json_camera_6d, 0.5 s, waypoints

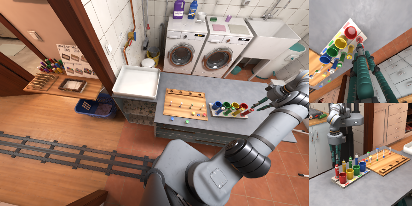R 741 31 749, 2 48 87, 100 6 -5, 30. Base. Camera 839, 0 -50 -87
{"arm": {"position": [0.741, 0.031, 0.749], "rotation": [0.079, -0.873, 0.482, 0.997, 0.060, -0.053], "gripper": 0.030}, "base": [0.000, 0.000, 0.000]}

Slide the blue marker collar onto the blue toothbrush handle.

{"arm": {"position": [0.641, 0.006, 0.719], "rotation": [0.149, -0.862, 0.484, 0.989, 0.123, -0.085], "gripper": 0.034}, "base": [0.000, 0.000, 0.000]}
